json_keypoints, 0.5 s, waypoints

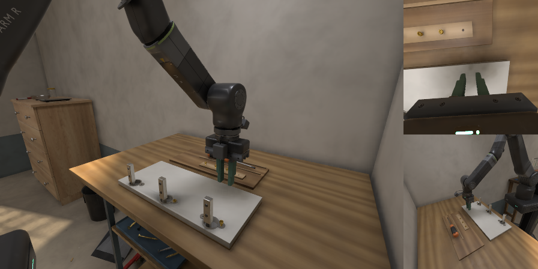R 594 -6 851, 0 0 -100, 24 -97 0, 22. Base. Camera 248 -323 1120, 61 74 -28, 77 -64 -1
{"arm": {"points": [594.5, -5.6, 970.8, 589.5, 14.6, 850.8, 599.3, -26.2, 850.8]}, "base": [0.0, 0.0, 0.000]}

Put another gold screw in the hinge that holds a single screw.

{"arm": {"points": [675.1, 63.9, 966.7, 670.5, 84.5, 846.8, 680.4, 43.6, 846.7]}, "base": [-0.2, -0.1, 0.000]}
